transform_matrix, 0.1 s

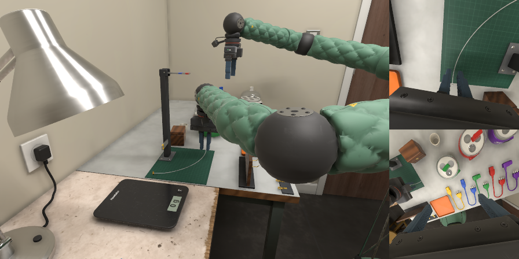R 806 -211 1057, 0 0 -100, 0 -100 0, 110. L 845 38 799, 0 1 -100, 100 5 0, 15. Camera 615 799 1171, 32 -88 -35, -94 -34 0
right matrix: 1.000 0.000 -0.002 0.806 0.000 -1.000 -0.001 -0.211 -0.002 0.001 -1.000 1.057; gripper: 0.110
left matrix: -0.049 0.999 0.003 0.845 0.999 0.049 0.009 0.038 0.009 0.003 -1.000 0.799; gripper: 0.015

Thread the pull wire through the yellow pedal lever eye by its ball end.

right matrix: 1.000 0.000 -0.001 0.807 0.000 -1.000 -0.002 -0.211 -0.001 0.002 -1.000 1.057
left matrix: -0.049 0.999 0.001 0.846 0.999 0.049 0.001 0.037 0.001 0.001 -1.000 0.778; gripper: 0.014
